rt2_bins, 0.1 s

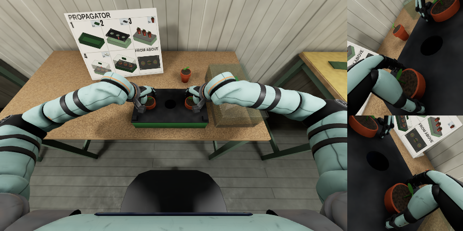R 466 -81 78, 0 1 -100, 90 43 0, 71, tips 13 -2 105, 18 81 105, 3 82 105. L 467 109 77, 0 0 -100, -90 44 0, 74, tips 13 3 104, 18 -82 105, 3 -85 105. Base. Head 0 50. Camera 165 0 496, 49 0 -87, 0 -100 0

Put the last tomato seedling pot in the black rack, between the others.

0 128 128 135 128 128 128 29 128 128 128 128 128 128 128 128 128 128 128 135 128 128 128 25 128 128 128 128 128 128 127 129 128 128 128 128 128 128
